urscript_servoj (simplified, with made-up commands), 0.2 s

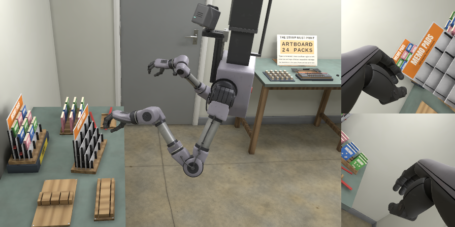R joints 9 25 132 11 -69 0, 538 -354 295, 55 -22 -80, 83 24 51, 26, tips 15 27 124, 22 67 125, 5 68 125, -13 67 122, -33 69 110. L joints 9 26 131 12 -68 0, 539 354 294, 55 21 -80, -83 24 -51, 14, tips 15 -32 124, 22 -62 125, 5 -61 125, -12 -62 122, -31 -63 110. Torso joints 463. Base. Camera -25 1644 1189, 18 -85 -50, -97 -24 6
right: servoj([0.1521, 0.4450, 2.3011, 0.1936, -1.2033, -0.0030])
right: rq_move(187)
right: set_thumb([0.015, 0.027, 0.124])
right: set_index([0.022, 0.067, 0.125])
right: set_middle([0.005, 0.068, 0.125])
right: set_ring([-0.013, 0.067, 0.122])
right: set_little([-0.033, 0.069, 0.110])
left: servoj([0.1507, 0.4495, 2.2941, 0.2011, -1.1927, -0.0021])
left: rq_move(217)
left: set_thumb([0.015, -0.032, 0.124])
left: set_index([0.022, -0.062, 0.125])
left: set_middle([0.005, -0.061, 0.125])
left: set_ring([-0.012, -0.062, 0.122])
left: set_little([-0.031, -0.063, 0.110])
set_torso([0.463])
set_base([0.000, 0.000, 0.0000])

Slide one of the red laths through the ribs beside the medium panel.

right: servoj([0.1510, 0.4458, 2.3016, 0.1960, -1.2010, -0.0010])
right: rq_move(186)
right: set_thumb([0.015, 0.026, 0.124])
right: set_middle([0.005, 0.067, 0.126])
right: set_ring([-0.013, 0.068, 0.122])
left: servoj([0.1530, 0.4470, 2.2929, 0.1978, -1.1958, -0.0055])
left: rq_move(216)
left: set_index([0.022, -0.063, 0.125])
left: set_little([-0.031, -0.062, 0.109])
set_base([0.016, -0.032, 0.1082])
